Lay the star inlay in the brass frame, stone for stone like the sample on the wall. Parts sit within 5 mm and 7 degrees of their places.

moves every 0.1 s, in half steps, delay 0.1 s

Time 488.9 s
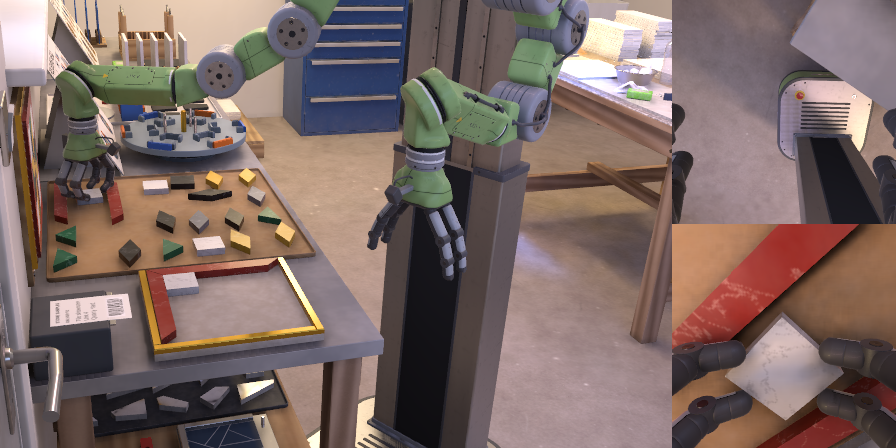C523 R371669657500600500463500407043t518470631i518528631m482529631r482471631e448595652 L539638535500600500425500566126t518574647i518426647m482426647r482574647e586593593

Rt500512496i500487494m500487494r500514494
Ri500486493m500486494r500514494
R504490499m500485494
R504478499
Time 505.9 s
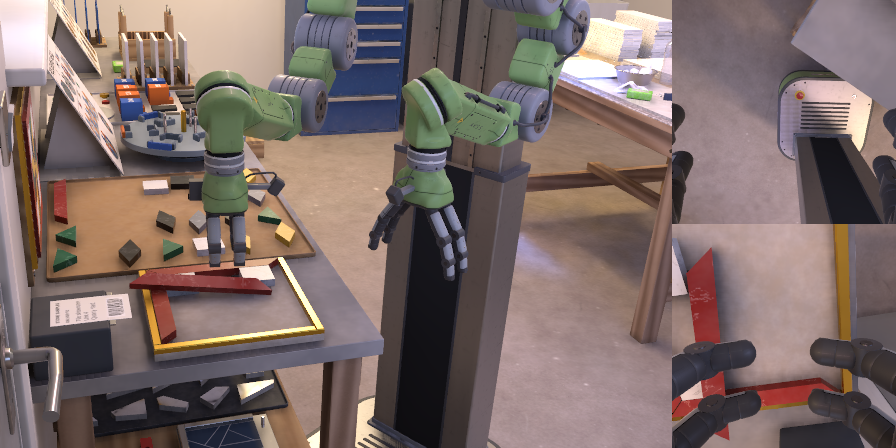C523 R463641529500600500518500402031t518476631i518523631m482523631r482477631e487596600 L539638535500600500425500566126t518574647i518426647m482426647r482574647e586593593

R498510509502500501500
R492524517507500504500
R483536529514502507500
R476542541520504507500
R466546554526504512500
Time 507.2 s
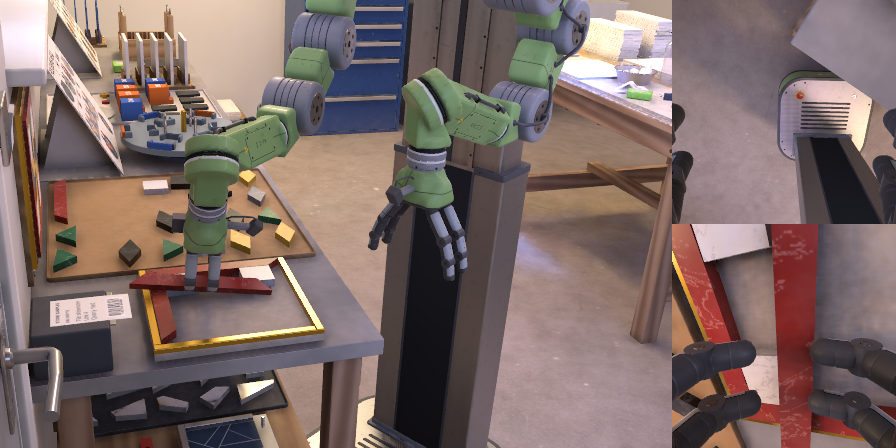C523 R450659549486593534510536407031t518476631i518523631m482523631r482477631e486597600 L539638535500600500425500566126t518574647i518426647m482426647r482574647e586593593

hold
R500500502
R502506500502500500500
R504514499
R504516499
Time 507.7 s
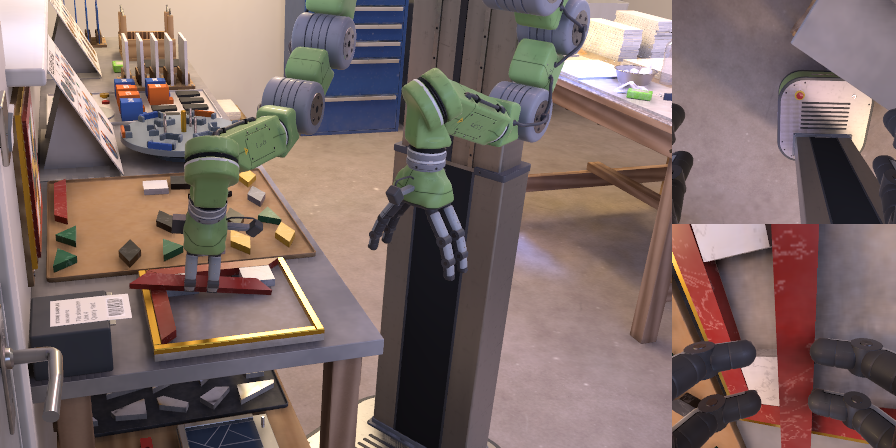C523 R450660549487593535510537407031t518476631i518523631m482523631r482477631e486597599 L539638535500600500425500566126t518574647i518426647m482426647r482574647e586593593

R502516501500500500500
R500510502
hold
R500500502
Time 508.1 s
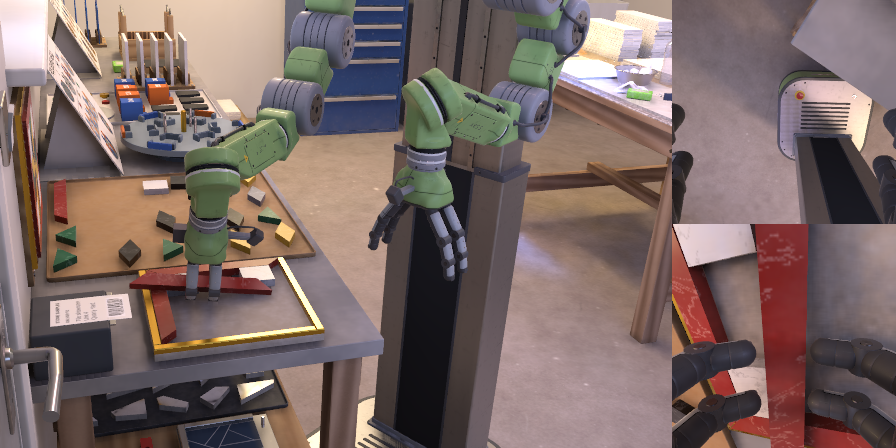C523 R450663549487592536510537408031t518476631i518523631m482523631r482477631e485597598 L539638535500600500425500566126t518574647i518426647m482426647r482574647e586593593

Rt500505500i500497500m500497500r500503500
Rt500507500i500495500m500495500r500505500
Ri500495500m500495500r500505500
Ri500495500m500495500r500505500
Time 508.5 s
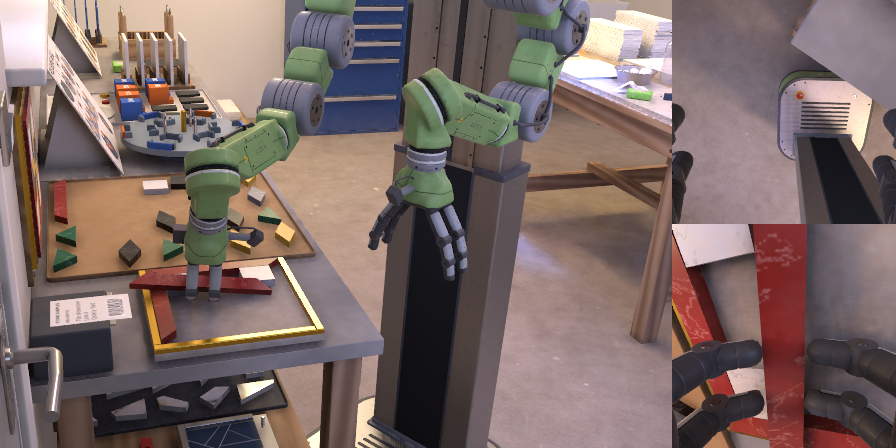C523 R450663548487593536510537408023t518481631i518520631m482520631r482480631e485597598 L539638535500600500425500566126t518574647i518426647m482426647r482574647e586593593

Rt500497500i500499500m500499500r500505500
Rt500498499i500498499m500498499r500501499
Rt500502498i500494497m500494497r500506497
Rt500503498
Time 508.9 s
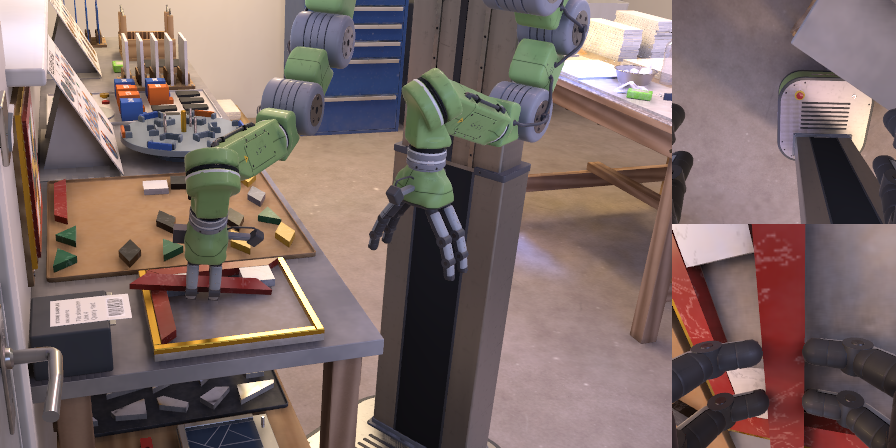C523 R450663548487593535510537408023t518480631i518519631m482519631r482482631e485597598 L539638535500600500425500566126t518574647i518426647m482426647r482574647e586593593

Rm500494497
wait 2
R501492504
R501482504r500506497
R500476500t500502499i500495498m500494498r500507497
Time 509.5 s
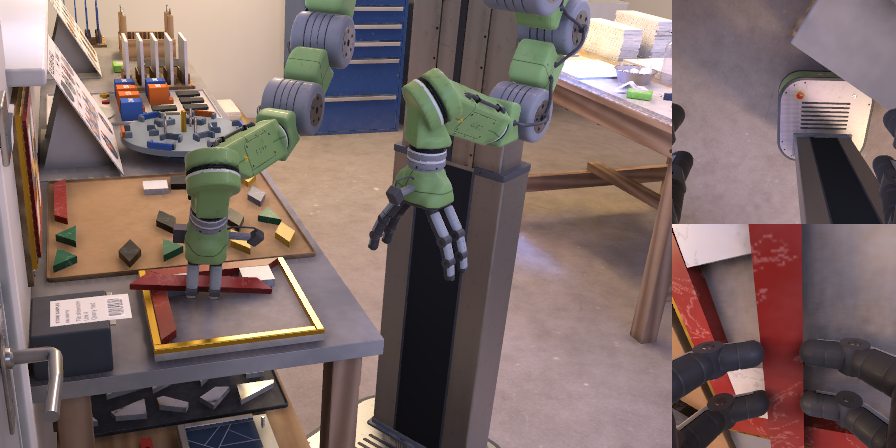C523 R450663549487592536510537408020t518481630i518517630m482518630r482482631e486597599 L539638535500600500425500566126t518574647i518426647m482426647r482574647e586593593

R501478498t500503498i500494497m500493497r500508496
R509484487495498497500i500493496m500492496r500509495
R520492474490496494500t500504498i500492496m500491496r500510495
R531494453483492492500i500491496
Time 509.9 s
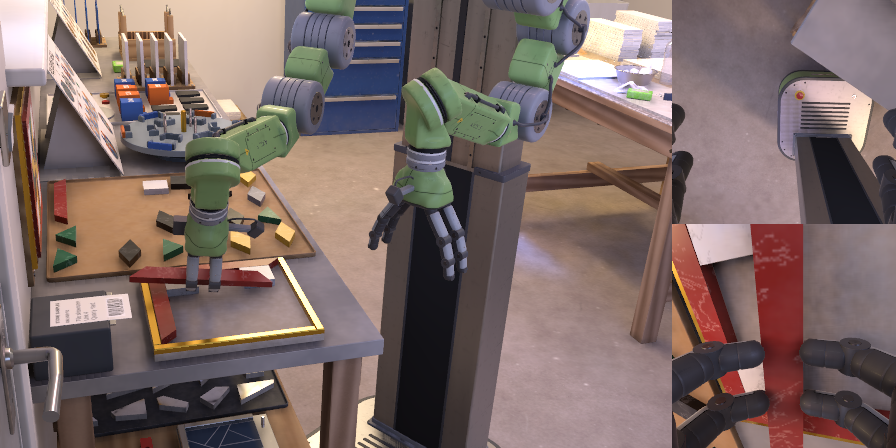C523 R451659547487593534511536407020t518481630i518517630m482518631r482482631e486596598 L539638535500600500425500566126t518574647i518426647m482426647r482574647e586593593

R541496436479488489500t500505498i500490495m500490495r500511494
R549496424474486486500t500506497m500489494r500512493
R553496418469486485500i500489494m500488494r500513493
R550500423470488487500
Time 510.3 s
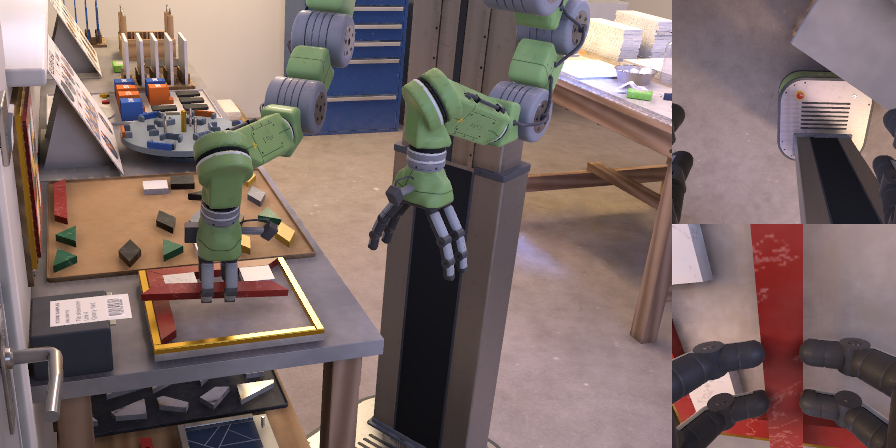C523 R459659534493598520521521404020t518482630i518517630m482518631r482482631e487596595 L539638535500600500425500566126t518574647i518426647m482426647r482574647e586593593

R542504438475490490500
R528506458482492492500
R516506475486494495500
R508506490
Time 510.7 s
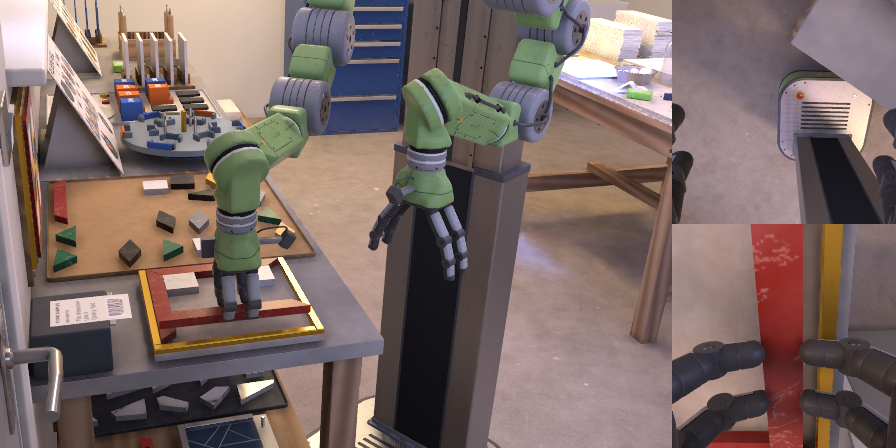C523 R468660520499600503529503404020t518482630i518517630m482517631r482482631e489595593 L539638535500600500425500566126t518574647i518426647m482426647r482574647e586593593

hold
hold
hold
R499498502502502500500
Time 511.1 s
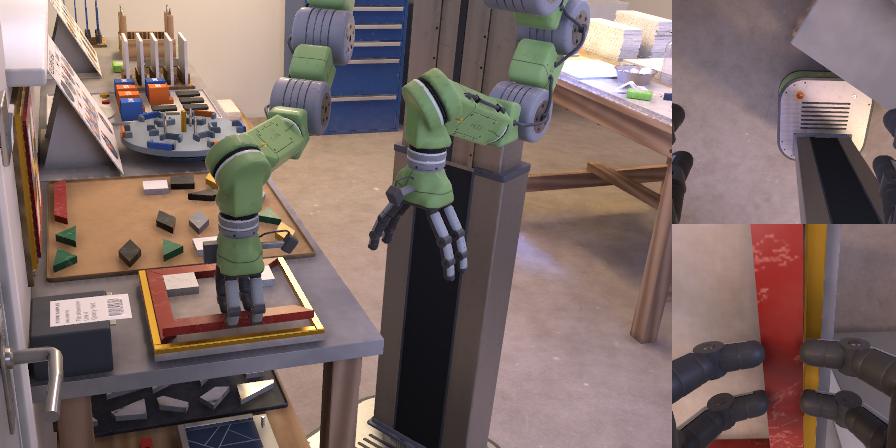C523 R469661518500600500530500405020t518482630i518517630m482517631r482482631e489595593 L539638535500600500425500566126t518574647i518426647m482426647r482574647e586593593

R498502500504502501500
R500506500502502501500
R500510502
R500512502
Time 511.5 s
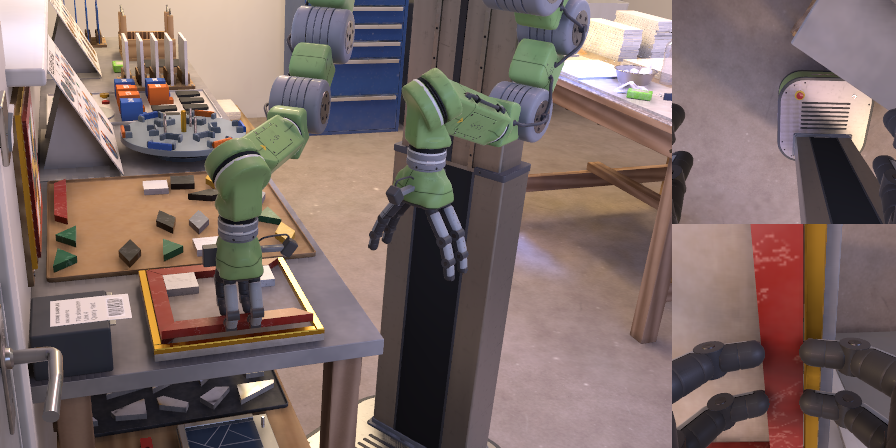C523 R469663518500600502529502404020t518482630i518517630m482517631r482482631e489594591 L539638535500600500425500566126t518574647i518426647m482426647r482574647e586593593

R501514504
R501510504
R500506502t500505498i500491496m500491496r500511495
Rt500502499i500497498m500497498r500504498
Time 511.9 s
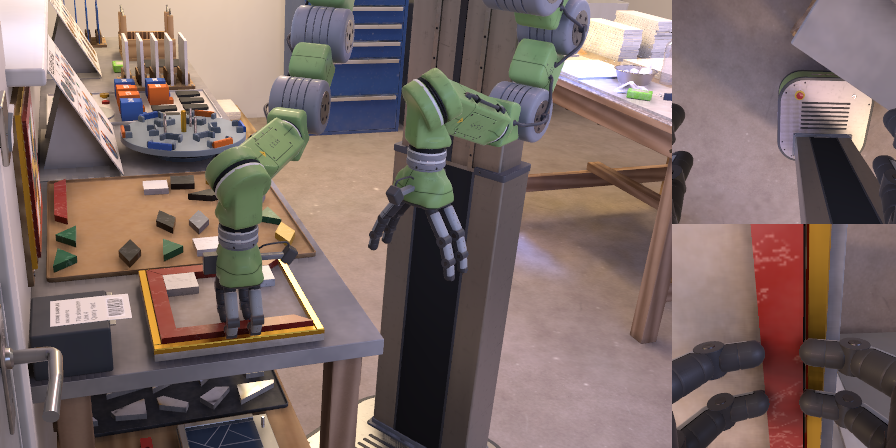C523 R469666518500600502529502404020t518482630i518517630m482517631r482482631e489594591 L539638535500600500425500566126t518574647i518426647m482426647r482574647e586593593

Rt500499500i500501500m500501500r500499500
Rt500498500
Rt500497500i500502500m500502500r500497500
Rt500497500i500504500m500504500r500496500
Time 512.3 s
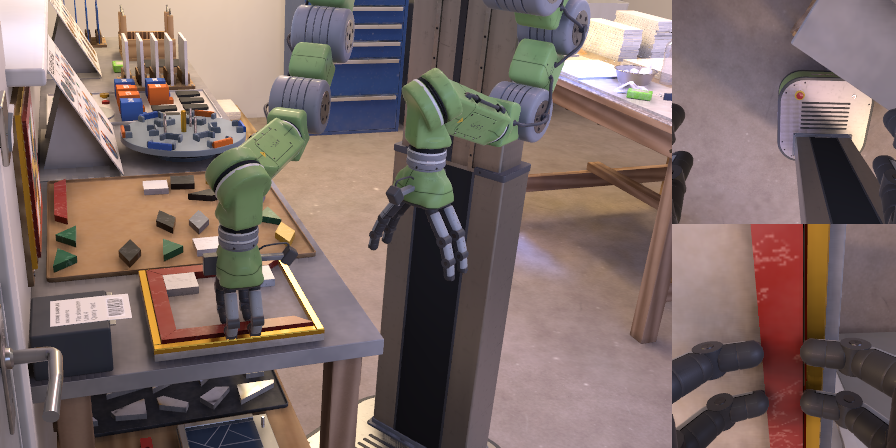C523 R469666517500600502529502404021t518480630i518518630m482518631r482482631e489594591 L539638535500600500425500566126t518574647i518426647m482426647r482574647e586593593

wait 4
Rt500500501
hold
hold
R499490504
